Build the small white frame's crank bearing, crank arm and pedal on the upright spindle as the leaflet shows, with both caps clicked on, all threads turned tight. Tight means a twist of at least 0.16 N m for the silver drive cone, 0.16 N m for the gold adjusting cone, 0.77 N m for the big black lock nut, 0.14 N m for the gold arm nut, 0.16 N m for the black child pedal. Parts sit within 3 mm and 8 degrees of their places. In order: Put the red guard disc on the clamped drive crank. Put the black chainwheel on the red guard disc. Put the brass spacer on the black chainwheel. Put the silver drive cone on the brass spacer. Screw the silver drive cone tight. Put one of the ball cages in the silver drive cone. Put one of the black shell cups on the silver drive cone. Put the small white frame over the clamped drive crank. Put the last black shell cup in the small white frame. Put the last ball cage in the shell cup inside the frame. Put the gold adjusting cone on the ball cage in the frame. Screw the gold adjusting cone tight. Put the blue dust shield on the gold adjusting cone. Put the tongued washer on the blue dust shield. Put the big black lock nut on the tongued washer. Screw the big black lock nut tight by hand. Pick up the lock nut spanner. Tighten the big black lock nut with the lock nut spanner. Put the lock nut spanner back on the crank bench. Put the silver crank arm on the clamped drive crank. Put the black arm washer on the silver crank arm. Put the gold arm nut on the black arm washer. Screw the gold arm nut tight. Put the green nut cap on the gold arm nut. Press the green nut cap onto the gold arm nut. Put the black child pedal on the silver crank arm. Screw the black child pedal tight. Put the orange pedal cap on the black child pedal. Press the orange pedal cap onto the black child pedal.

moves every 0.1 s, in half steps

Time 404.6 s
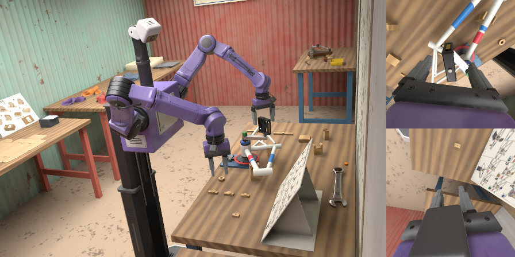C520 R500664557500600500600500504039e424572551 L567671695500600500405500467087e507567727

L501498498500452500500
hold
L500500503500494500460
L500500503500500500460
L500500500500500500460
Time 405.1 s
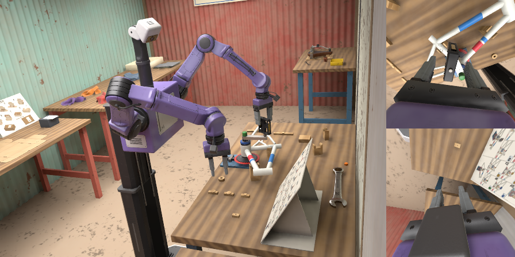C520 R500664557500600500600500504039e424572551 L568670695500600499415500448054e506564720

L498500499500500500460
L500500497500500500460
L498500499500500500479
hold
hold
